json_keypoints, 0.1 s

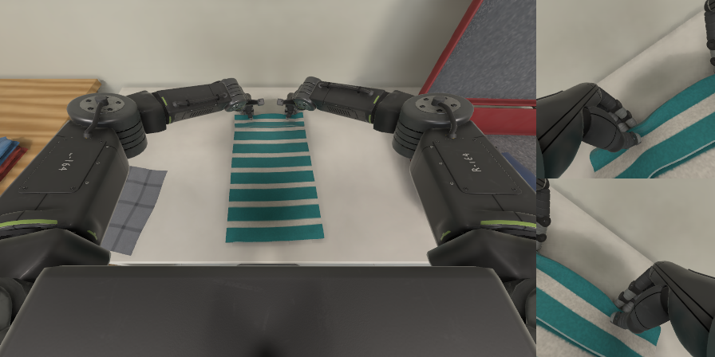R 697 -74 779, 7 16 -98, 100 3 7, 6, tips 13 26 105, 18 44 106, 3 46 105, -11 45 103, -23 48 92. L 694 68 779, 7 -16 -98, -100 -4 -7, 7, tips 13 -27 106, 18 -47 106, 3 -46 106, -10 -47 102, -24 -49 92. Base. Head 0 60. Camera 121 0 1285, 50 0 -87, 0 -100 0
{"right": {"points": [689.3, -94.1, 897.3, 684.0, -74.7, 778.2, 710.3, -73.9, 780.1], "thumb": [13.1, 25.7, 104.9], "index": [17.8, 43.8, 106.0], "middle": [3.2, 45.6, 105.2], "ring": [-10.9, 45.3, 102.6], "little": [-23.2, 47.8, 92.0]}, "left": {"points": [684.6, 87.4, 897.4, 679.8, 67.1, 778.4, 707.2, 68.1, 780.3], "thumb": [13.3, -26.6, 105.7], "index": [18.0, -46.8, 106.0], "middle": [2.9, -46.4, 106.2], "ring": [-10.4, -47.2, 102.3], "little": [-23.5, -48.7, 91.9]}, "base": [0.0, 0.0, 0.000], "head": [0.002, 1.048]}

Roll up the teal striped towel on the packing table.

{"right": {"points": [666.5, -94.4, 895.0, 682.7, -73.7, 777.5, 702.2, -73.0, 782.0], "thumb": [12.6, 29.6, 104.5], "index": [17.7, 39.7, 104.5], "middle": [3.2, 40.1, 104.8], "ring": [-10.9, 39.3, 102.1], "little": [-23.3, 41.7, 92.0]}, "left": {"points": [662.1, 86.6, 895.0, 679.5, 66.4, 777.6, 699.0, 67.1, 782.1], "thumb": [12.7, -36.0, 104.7], "index": [18.0, -39.3, 104.5], "middle": [3.4, -38.9, 105.2], "ring": [-10.4, -42.2, 102.3], "little": [-23.5, -42.6, 91.9]}, "head": [0.000, 1.048]}
